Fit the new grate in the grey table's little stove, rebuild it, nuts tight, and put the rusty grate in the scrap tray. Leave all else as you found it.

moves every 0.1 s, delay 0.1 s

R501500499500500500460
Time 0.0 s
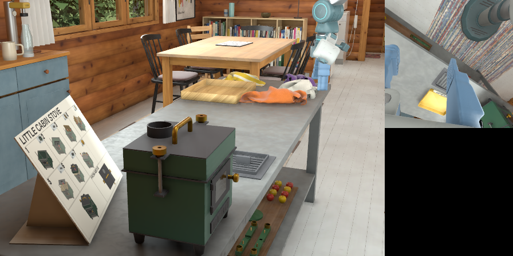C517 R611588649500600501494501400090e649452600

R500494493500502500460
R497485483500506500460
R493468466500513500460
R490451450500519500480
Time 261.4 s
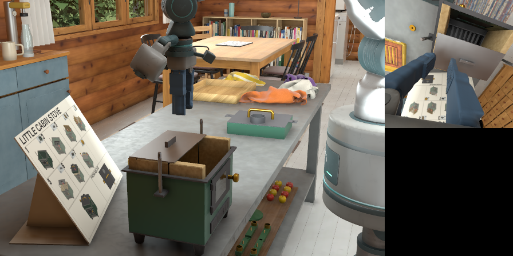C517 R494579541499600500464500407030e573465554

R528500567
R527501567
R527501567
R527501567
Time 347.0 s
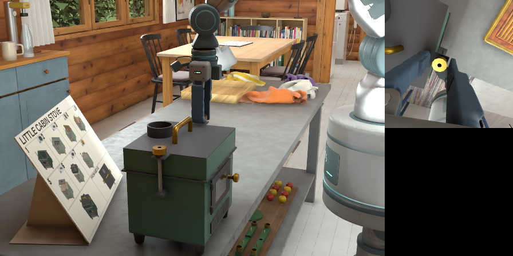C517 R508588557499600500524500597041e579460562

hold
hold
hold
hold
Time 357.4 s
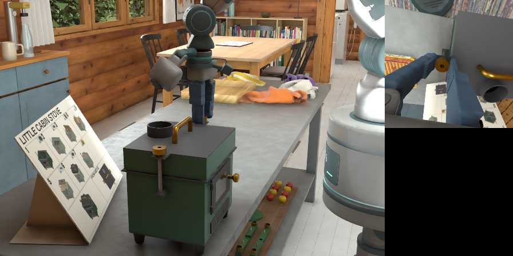C517 R505588550499600499443499418027e577462559

R499500503501516501500
hold
R501501502
hold
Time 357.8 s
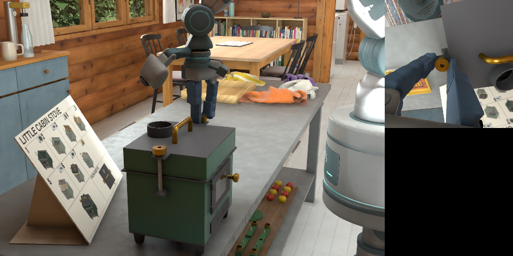C517 R504588550499600500426499432028e576462559

R501501503500512500500
R499501505500533500500
R499501507500551500500
R500501509500558500500
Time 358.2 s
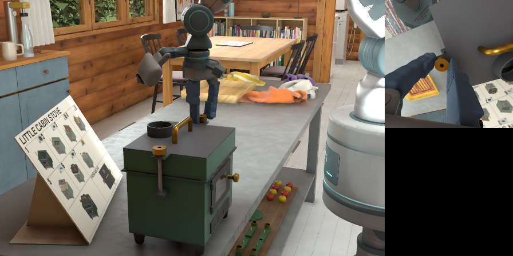C517 R503588551499600500411499455030e576462559

R501501507500546500500
R501500504500524500500
R502500501500508500500
hold
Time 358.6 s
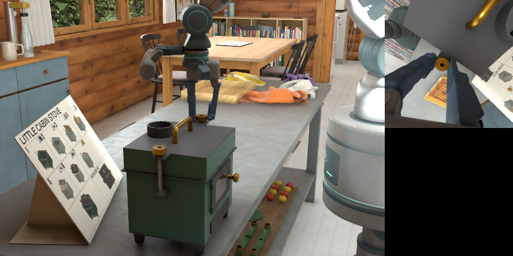C517 R503588553499600500400499504028e576462560

hold
R501500500500501500516
hold
hold
hold
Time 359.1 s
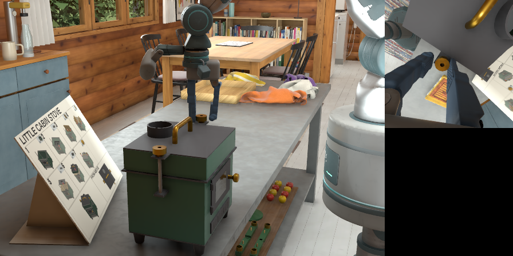C517 R503588553499600500400499504043e576462560

R501499500
R500492500
R498481500500499500500
R497466497500492500500
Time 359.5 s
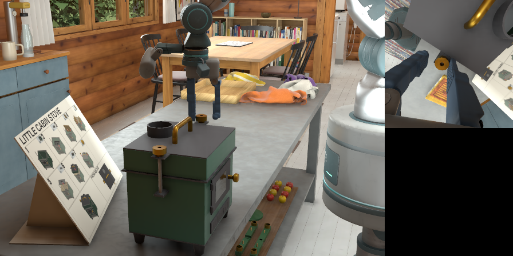C517 R503586553499600500400499505044e576462560

R497459493500483500500
R496466487500468500500
R495480482500455500500
R493493477500446500500
